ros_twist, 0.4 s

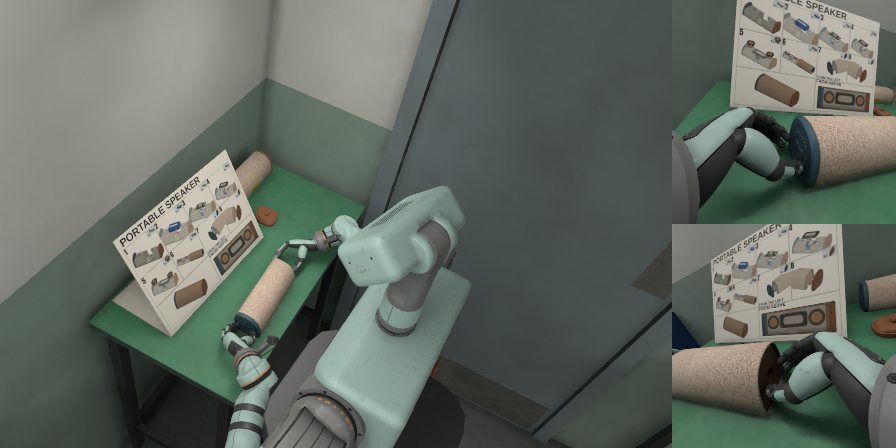R 375 -344 32, -4 88 -47, 100 5 0, 29, tips 11 19 105, 17 61 105, 3 60 106. L 347 -108 31, 16 -81 -56, -98 -19 0, 30, tips 12 -18 104, 18 -61 105, 3 -61 106. Base. Camera -41 553 1263, 22 -66 -72, -86 -48 18

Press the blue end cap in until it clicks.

right_twist: {linear: {x: -0.002, y: 0.021, z: 0.000}, angular: {x: 0.00, y: 0.00, z: 0.00}}
right_gripper: {position: 0.032}
right_thumb: {thumb_x: 0.002, thumb_y: -0.001, thumb_z: -0.001}
right_index: {index_x: 0.000, index_y: 0.000, index_z: 0.000}
right_middle: {middle_x: 0.000, middle_y: 0.000, middle_z: 0.000}
left_twist: {linear: {x: 0.002, y: -0.024, z: -0.001}, angular: {x: 0.00, y: 0.00, z: 0.00}}
left_gripper: {position: 0.030}
left_thumb: {thumb_x: 0.000, thumb_y: 0.000, thumb_z: 0.000}
left_index: {index_x: 0.000, index_y: 0.000, index_z: 0.000}
left_middle: {middle_x: 0.000, middle_y: 0.000, middle_z: 0.000}
cmd_vel: {linear: {x: 0.000, y: 0.000}, angular: {z: 0.000}}
